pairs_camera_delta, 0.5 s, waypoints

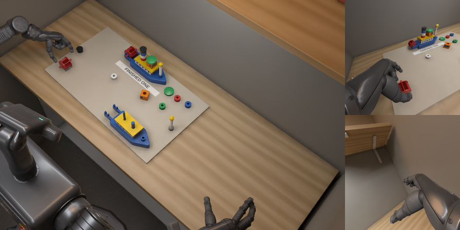R 148 231 1040, 28 -58 77, 93 -2 -36, 96, tips 15 -12 123, 21 106 124, 4 106 125, -13 107 122, -28 104 102. L -473 -260 1689, 30 76 57, -74 57 -37, 46, tips 15 -5 125, 15 -88 126, 6 -44 74, -10 -40 66, -22 -39 60. Base. Camera 1405, 3 -53 -85

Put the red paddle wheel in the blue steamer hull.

R: position x=+0 y=+0 z=+0 rotation rx=+0.0 ry=-0.1 rz=+0.1 | L: position x=-7 y=+0 z=+13 rotation rx=-0.6 ry=-2.3 rz=-3.0 grip=+1 thumb thumb_x=+0 thumb_y=-1 thumb_z=+0 index index_x=+0 index_y=+1 index_z=+0 middle middle_x=+0 middle_y=-1 middle_z=-1 ring ring_x=+0 ring_y=+1 ring_z=-1 little little_x=+0 little_y=+0 little_z=+0 | base forward=+0 left=+0 turn_left=+0.0
